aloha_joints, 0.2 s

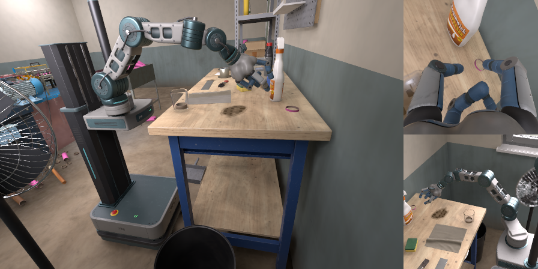R joints 57 -51 39 68 -28 30 81, 783 -66 1006, 63 34 -70, 46 -89 -2, 50, tips 0 -34 157, 48 0 158, 0 35 158, 23 0 105. Torso joints 540. Camera 747 -874 1195, -24 86 -44, 97 23 -8
[0.996, -0.888, 0.673, 1.188, -0.486, 0.528, 1.406, 0.31, 0.000, -0.034, 0.157, 0.048, 0.000, 0.158, 0.000, 0.035, 0.158, 0.023, 0.000, 0.105, 0.540]

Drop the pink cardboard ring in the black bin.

[0.855, -0.728, 0.826, 1.006, -0.496, 0.527, 1.416, 0.31, 0.000, -0.034, 0.157, 0.048, 0.000, 0.158, 0.000, 0.035, 0.158, 0.023, 0.000, 0.105, 0.540]
